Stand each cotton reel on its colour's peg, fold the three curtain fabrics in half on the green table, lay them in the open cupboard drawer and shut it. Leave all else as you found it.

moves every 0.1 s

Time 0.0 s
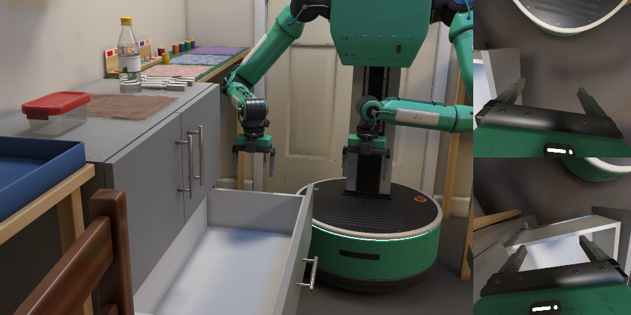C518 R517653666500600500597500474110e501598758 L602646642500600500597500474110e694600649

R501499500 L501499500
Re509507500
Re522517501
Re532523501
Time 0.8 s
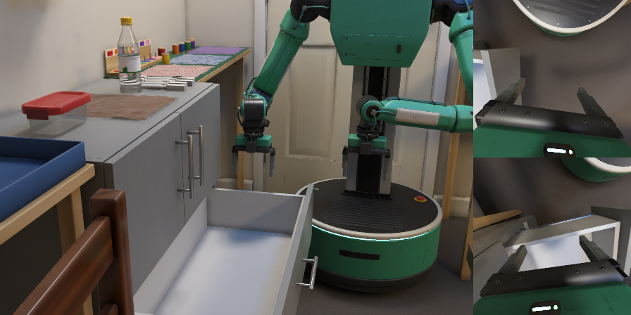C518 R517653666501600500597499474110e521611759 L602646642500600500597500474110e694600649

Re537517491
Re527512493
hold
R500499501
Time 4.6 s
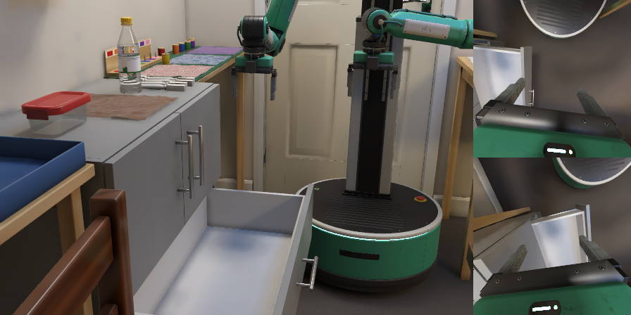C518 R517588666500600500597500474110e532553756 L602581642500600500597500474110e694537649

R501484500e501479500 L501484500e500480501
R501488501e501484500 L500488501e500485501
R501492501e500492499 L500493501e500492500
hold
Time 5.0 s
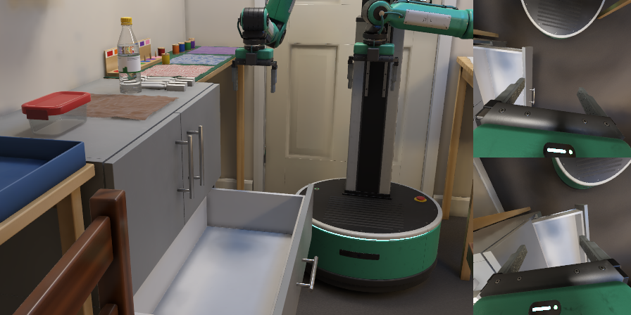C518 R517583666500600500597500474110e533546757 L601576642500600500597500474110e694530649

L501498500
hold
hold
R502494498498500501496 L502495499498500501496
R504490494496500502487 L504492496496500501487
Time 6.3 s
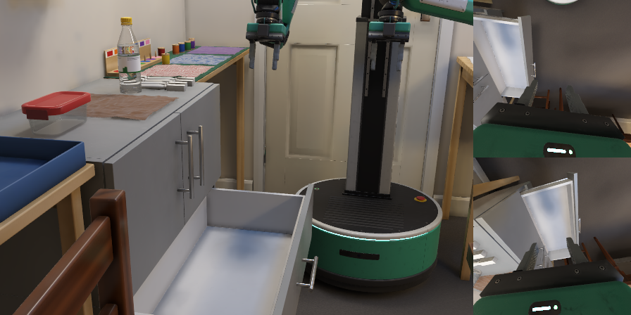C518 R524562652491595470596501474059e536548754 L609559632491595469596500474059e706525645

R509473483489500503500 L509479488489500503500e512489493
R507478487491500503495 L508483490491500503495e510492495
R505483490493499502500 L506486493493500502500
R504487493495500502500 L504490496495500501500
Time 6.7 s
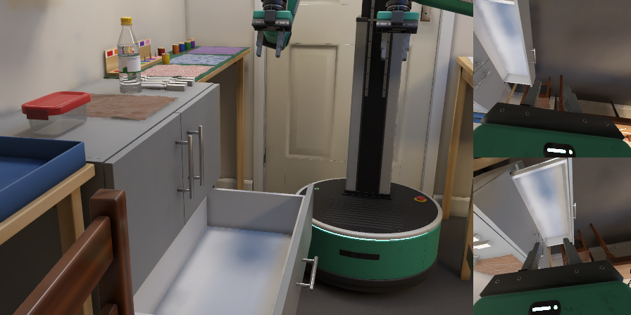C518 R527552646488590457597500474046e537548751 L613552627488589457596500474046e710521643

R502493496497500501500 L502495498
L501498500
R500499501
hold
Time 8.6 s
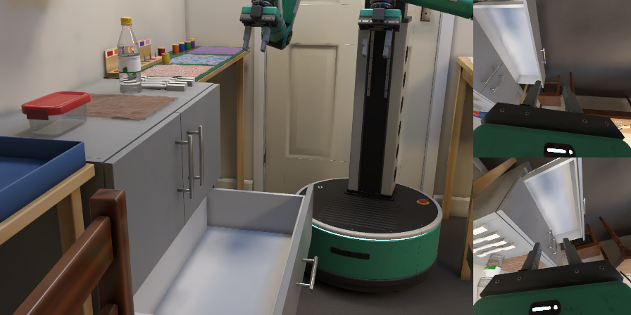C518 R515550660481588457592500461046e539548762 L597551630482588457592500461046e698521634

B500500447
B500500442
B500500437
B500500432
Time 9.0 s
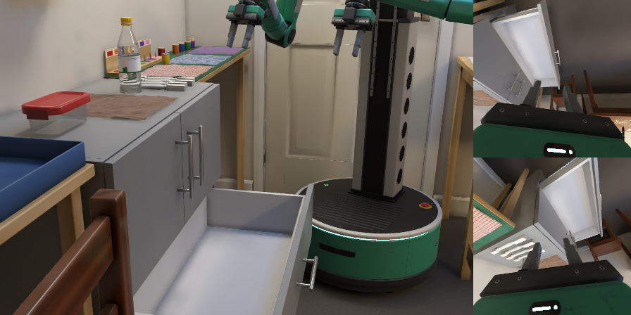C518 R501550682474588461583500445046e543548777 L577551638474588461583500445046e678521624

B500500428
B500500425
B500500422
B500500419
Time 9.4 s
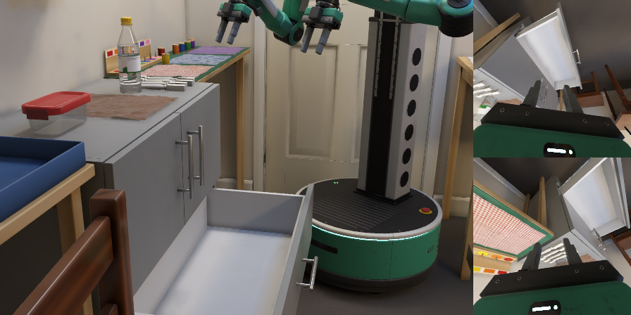C518 R490550713466588468569500427046e553548796 L554551653466588468568500427046e649521616

B500500417
B500500416
B500500416
B500500416
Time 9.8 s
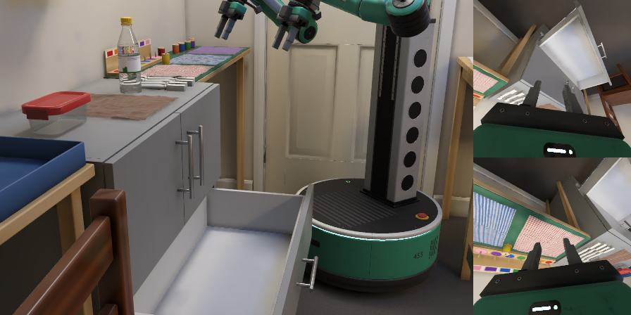C518 R487550749459588478548500412046e568548813 L533551675459588477548500412046e616521615

B500500416
B500500417
B500500420
B500500422
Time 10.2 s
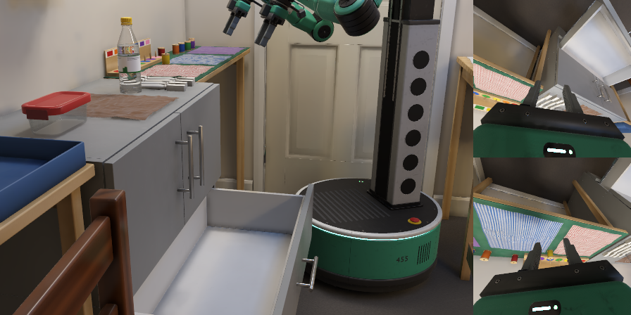C518 R492550784454588488525500403046e587548826 L519551701455588488525500403046e585521622

B500500425
B500500428
B500500432
B500500436
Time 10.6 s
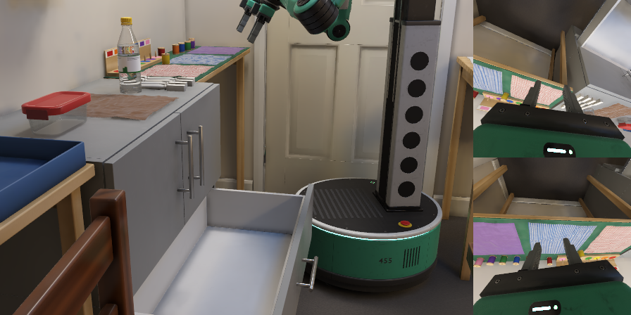C518 R504550813453588498504500400046e606548834 L512551725453588498504500400046e559521635

B500500442
B500500447
B500500453
B500500459
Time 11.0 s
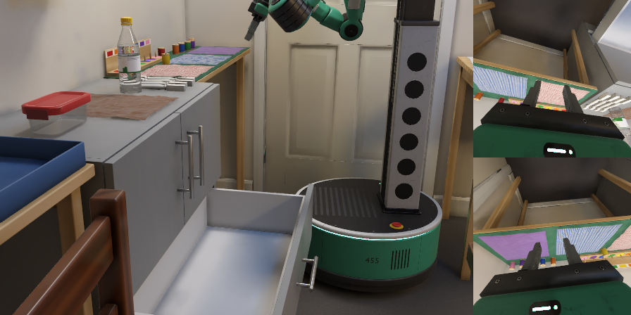C518 R516550831453588506488500401046e620548836 L510551744453588505488500401046e542521648

B500500466
B500500472
B500500479
B500500486
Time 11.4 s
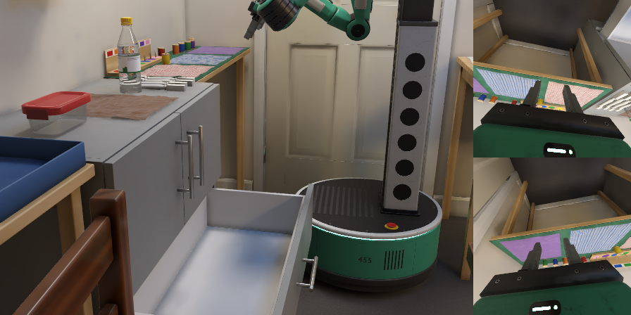C518 R523550840454588509481500402046e629548837 L511551753454588509481500402046e534521656

hold
B504500499
B513500500
B525500500
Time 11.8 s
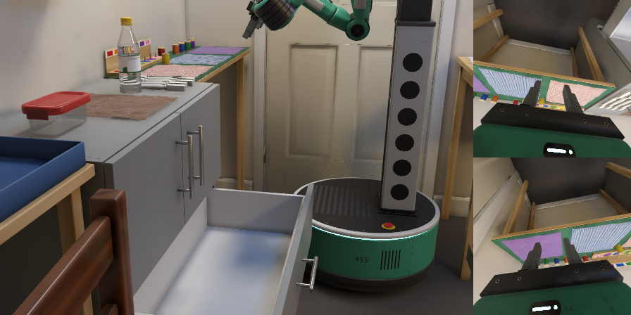C518 R521550841454588510480500402046e627548837 L508550754454588509480500402046e531521658

B536500500
B545500500
B552500500
B556500501
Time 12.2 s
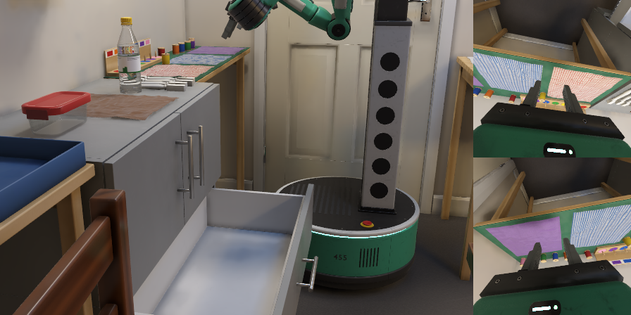C518 R500550845454588510480500402046e609548841 L487551758454588509480500402046e513521661

B558500501
B558500500
B555500500
B549500500
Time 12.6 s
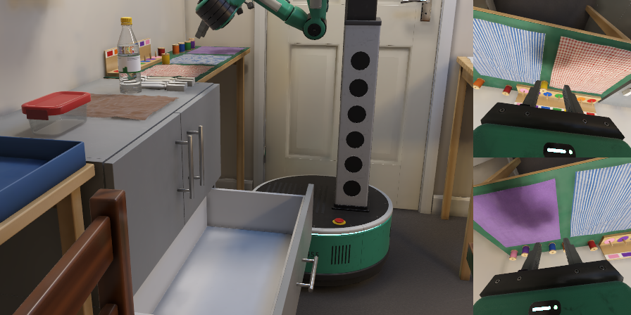C518 R476551850454588510480500402046e585548846 L463551763454588509480500402046e488521666

R502499499 B541500500
B531500500
B521500500
hold
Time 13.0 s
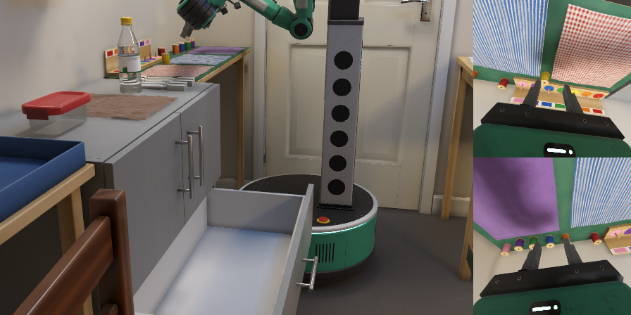C518 R464551852454588510480500402046e571548849 L451551766454588509480500402046e474521669

hold
hold
hold
hold
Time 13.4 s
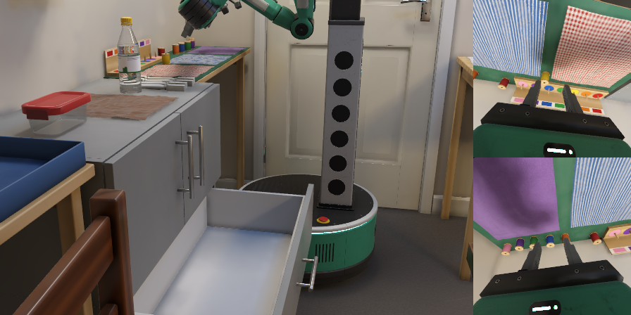C518 R465550852454588510480500402046e571548849 L452550765454588509480500402046e474521669

hold
hold
hold
R500500505500502501500 L499501500
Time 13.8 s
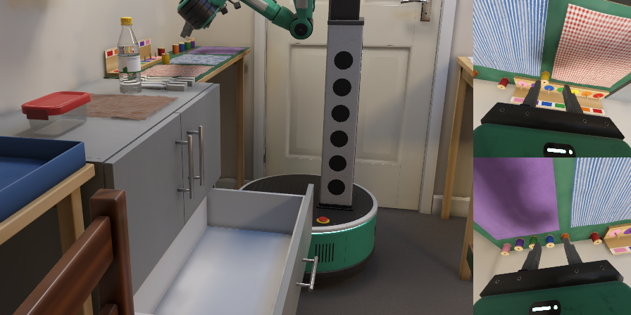C518 R464551852454588510480500402046e570548849 L452551765454588509480500402046e474521669

R497502513500503501500 L496503502
R495504520501505501500 L494505503
R494506526501507502500 L492506504
R493507533501509503500 L490507505
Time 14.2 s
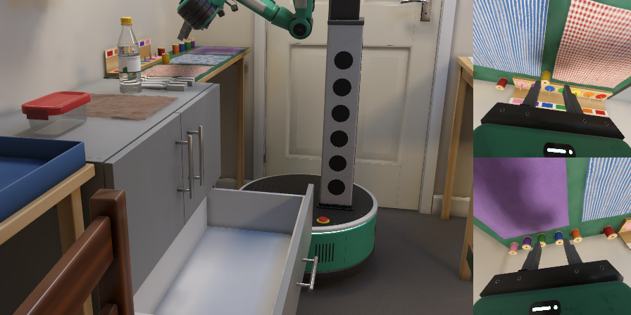C518 R461553862453587514471500404046e570548850 L448553767454588509480500402046e474521670

R492508538502510503500 L488508506
R491508540502510503500 L488510506
R491508540502510503500 L488510506
R491508540501510503500 L487509506
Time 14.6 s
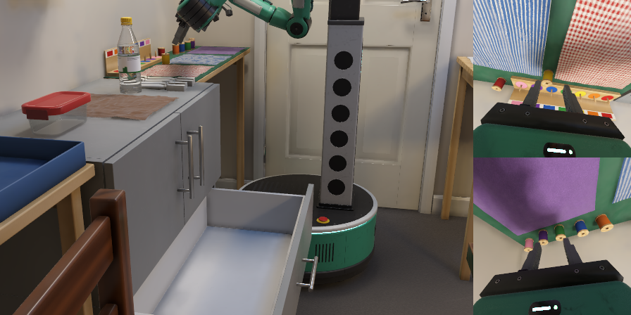C518 R456557879452585523457501410046e568548852 L442558770454588509480500402046e474521672

R491508540501511503503 L487509506500500500503
R491508540502511503500 L488509505
R491507538502510503500 L488509506
R492506534502509502500 L489508505501499501500e497498505
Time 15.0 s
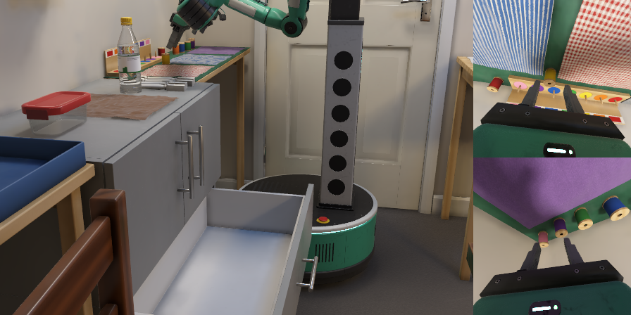C518 R452561897453582532444500417049e563547854 L437562773454588509480500402049e473522675

R494506528501508502500 L491507504
R496504521501506502500 L493505502500500500500
R497502514501504501500 L496503501
R499500507
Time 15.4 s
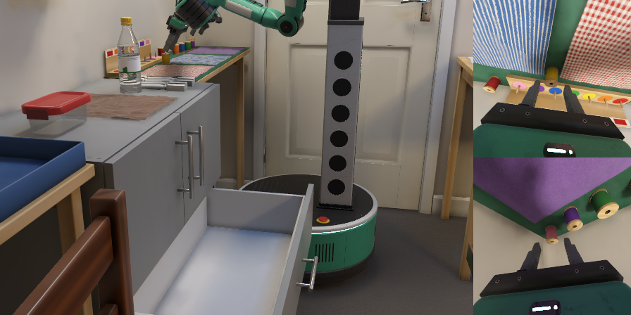C518 R449563905454581537437500422049e559546855 L434564774454588509481500402049e472521676

R500499502 L500500500
hold
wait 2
R500500500 L500501499
R499502501 L499502499
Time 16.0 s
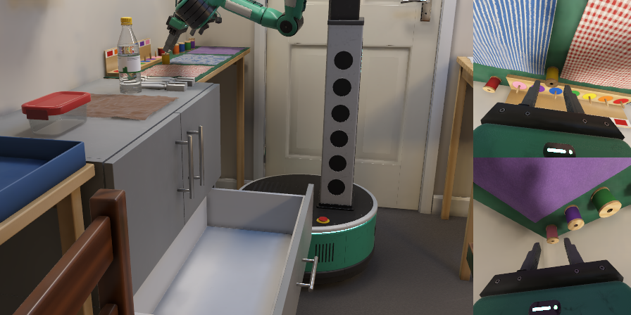C518 R449563906454581537437500422049e558546856 L433565774454588509481500402049e472521676

R498504501 L499503500
R498504501 L499503500
R498503501 L499504500
R499503502 L499503500
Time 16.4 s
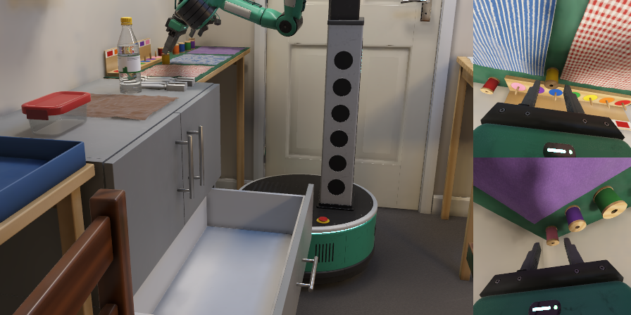C518 R448565906454581537437500422049e558546856 L433567774454588509481500402049e472522677

R499503502500501501500 L499503500
R498503502 L499503500
R498503501 L499504500
R498503501 L498503499
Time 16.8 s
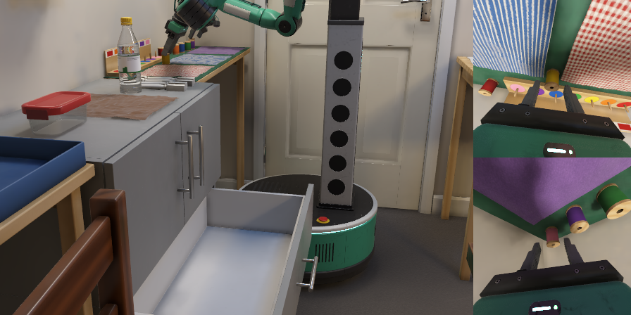C518 R447567908454581537437499423049e557546856 L432568774454588509481500402049e473522677

R498503501 L498503499
R498503501 L499503500
R498503501 L499503500
R498503502 L499503500
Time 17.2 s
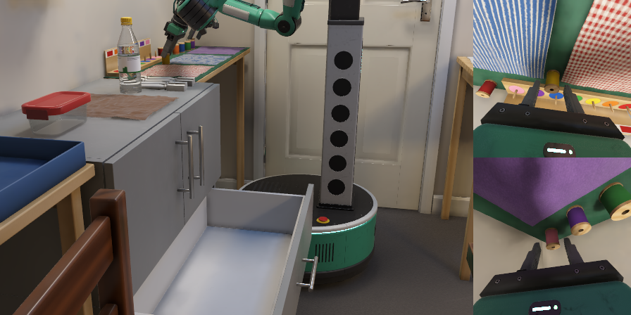C518 R446569908454581537437499423049e556546856 L431570774454588509481500402049e473522677

R498503502 L499504499
R498503501 L499504499
R499504501 L498503500
R499504501 L499503500
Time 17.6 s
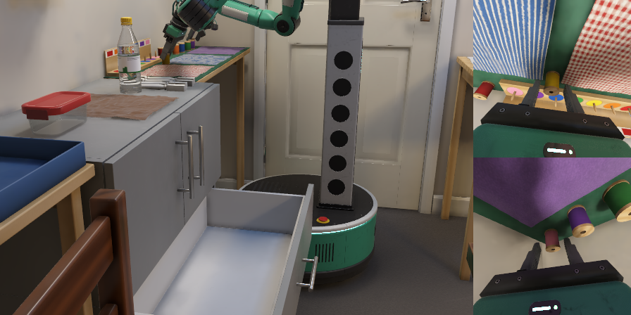C518 R445571909454581537437499423049e555545856 L430572775454588509481500402049e473523678

R498503502 L499503500
R498503502 L499504499
R498503502 L499503500
R498503501 L499503500
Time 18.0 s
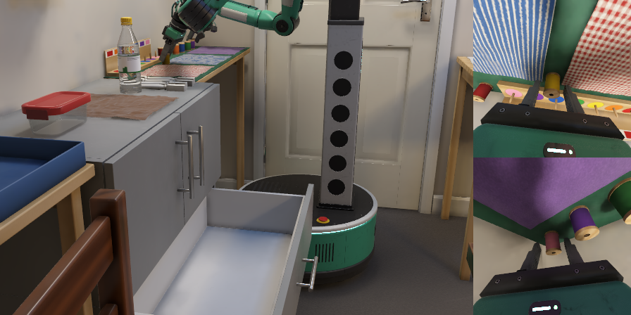C518 R443573910454581537437499423049e554545856 L429574775454588509481500402049e473523678

R498503501501500500500 L498503500
R498503501 L499504499
R499502501 L500502499
L500500500
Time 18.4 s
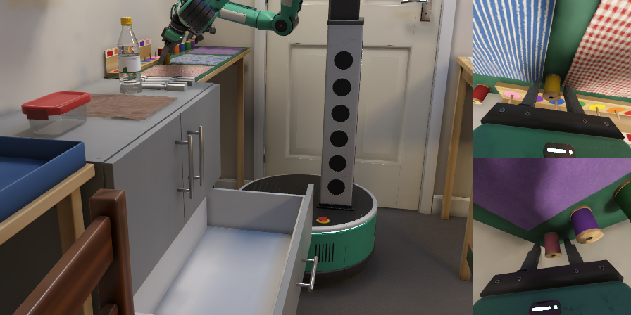C518 R442575911454581537437500423049e553545856 L428575775454588509481500402049e474523679

L500499500
hold
R501499499500500500495 L501499499501500500495
hold
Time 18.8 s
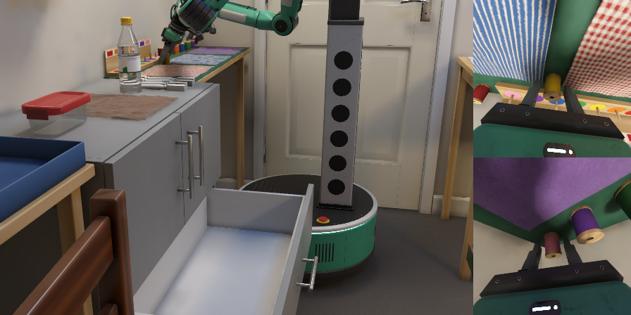C518 R442575911454581537437500423044e553545856 L428575775454588509481500402044e474524679

R501498499500500500495 L501499499500500500495
hold
R501499500500500500495 L501499499500500501495
hold
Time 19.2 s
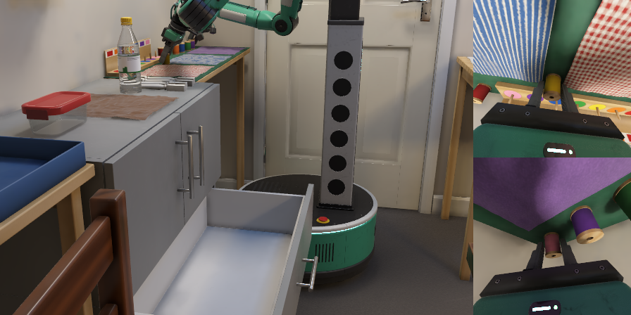C518 R442575911454581537437500423034e553545856 L428575775454588509481500402034e474524679

R500498499500500500495 L501500499500500500495
R500498499
R501499499500500500495 L500500499500500500495
hold
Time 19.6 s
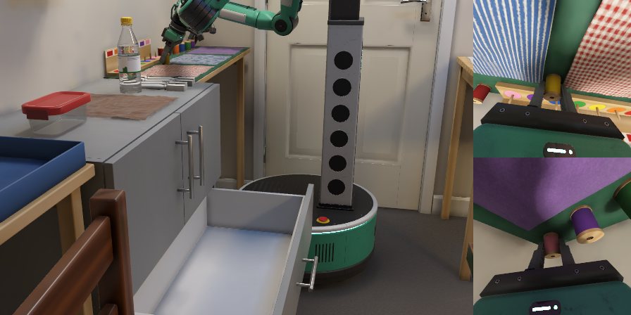C518 R442575911454581537437500423029e553545856 L428575775454588509481500402030e474524679

R501499499500500500495
hold
hold
R501492499 L500497499
R502484498 L500493499
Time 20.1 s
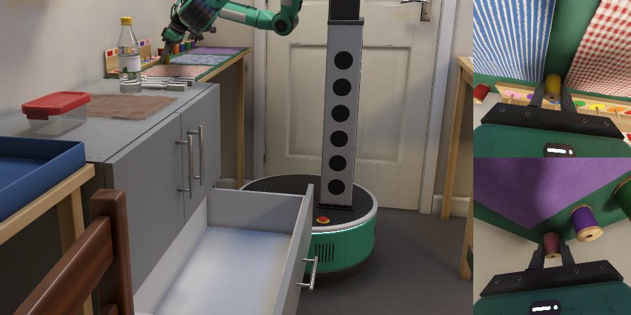C518 R443573911455581537437500423029e553545856 L428575775454588509481500402030e474524678

R504476497 L501489500e494495500
R505470495 L501486500
R504465489500499501500 L501483499
R501465481500497501500 L500480499
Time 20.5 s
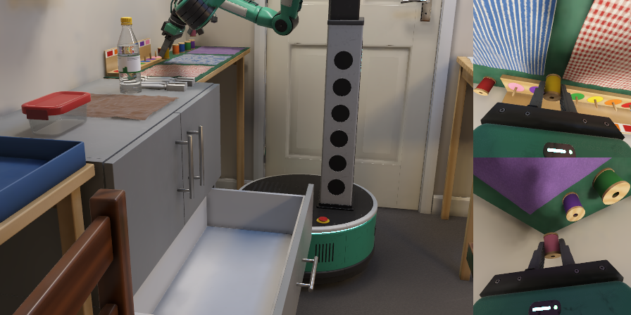C518 R444560908453581537438499422029e553545858 L428569775454588509480500402030e472522678

R496477469500495500500 L500480498
R491490460501493500500 L499480497
R488497455501492500500 L496483494
R488499454500492500500 L493485491
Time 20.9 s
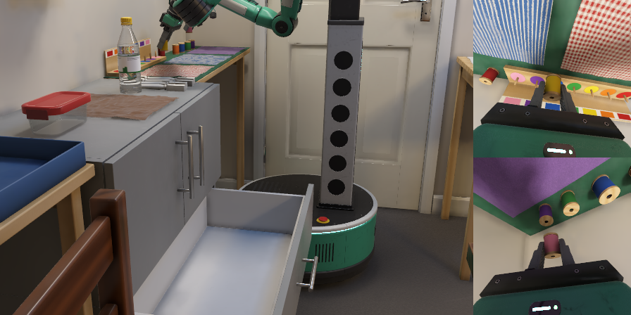C518 R440556891450580532446500416029e553546854 L427561773454588509481500402030e470519677

R488499454500492500500 L491490488
R488500454500491500500 L489494486
R488499455500491500500 L488498485
R488499455499492500500 L488499485e497492488
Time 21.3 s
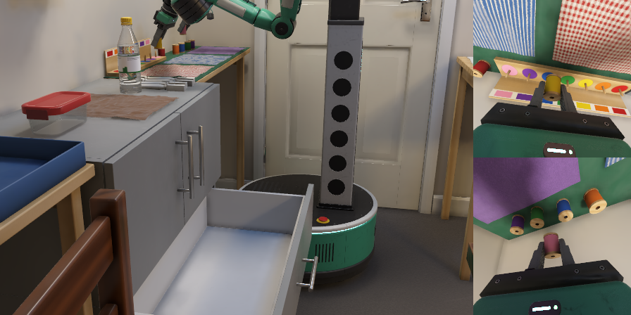C518 R435556871446580526457501410029e551548847 L422559767454588509480500402030e469517672

R489499455499492500500 L488499484
R489499454500492500500 L488498485
R489499455500492500500 L488499484
R488499455500492500500 L488498485
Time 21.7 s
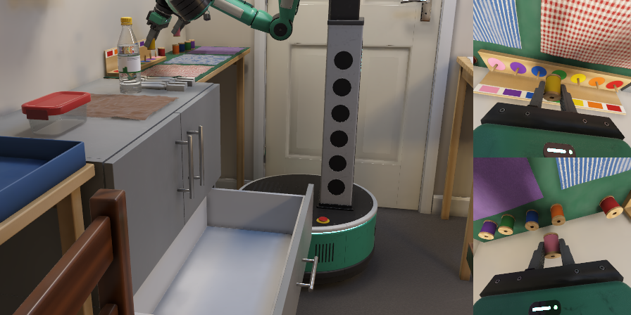C518 R431556851444581519468500405029e548549841 L416559761454588509480500402030e469514667

R488499455500492500500 L488499485
R489499455500492500500 L489499485
R489499455499492500500 L489499485
R489500455499492500500 L488498485
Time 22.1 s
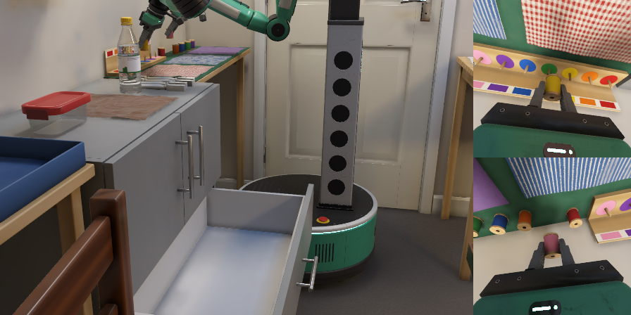C518 R426556831442581512480500402029e544549834 L411559754454588509480500402030e470512662

R489500455500491500500 L488498486
R489500456500492500500 L489499485
R486503458500494500500 L489499485
R484506460500496501500 L489500486
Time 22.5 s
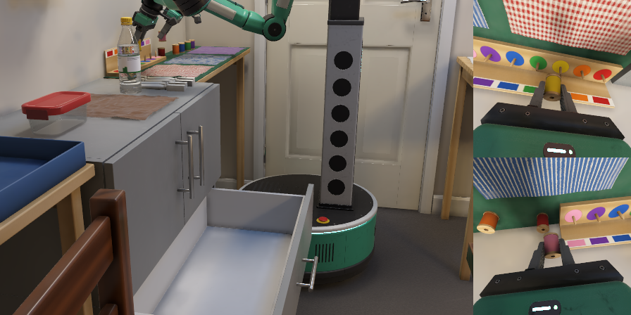C518 R420558812442581507490501401029e538548827 L406559747454588509481500402030e470510658

R484507466 L490502488e498494495
R486508472 L493504491
R489507480 L497504496
R493504487 L501505499
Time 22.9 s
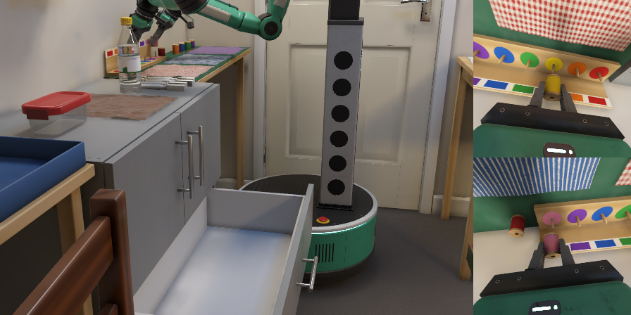C518 R414561801441580506491501400029e533547819 L403561744454588510481500402030e470509655

R497501493 L502503501
hold
hold
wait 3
R501499502 L501498502
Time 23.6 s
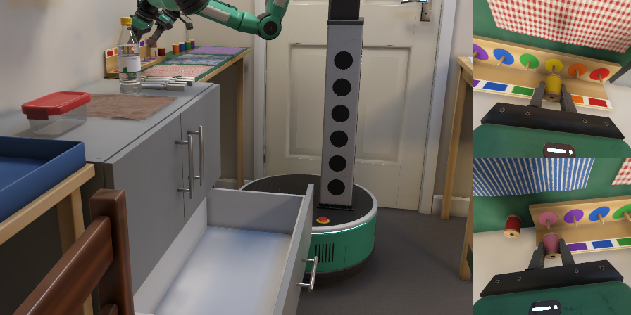C518 R414561800441580506491500400029e533547818 L403562744454588509481500402030e471509655

hold
R501499502
hold
hold
